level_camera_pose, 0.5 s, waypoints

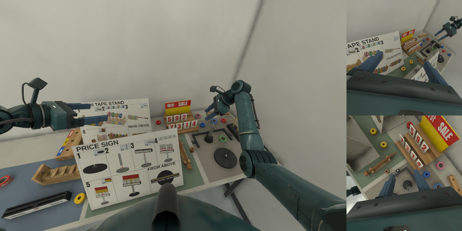R 191 414 496, -48 85 20, 18 -12 98, 50. L -289 266 332, 51 48 72, 82 0 -58, 110. Base. Camera 1445, 0 65 76, 100 0 0
R548604374452585520518488598050 L428566333551548572582500442110 B500500500

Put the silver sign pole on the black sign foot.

R551608376472596505466485593050
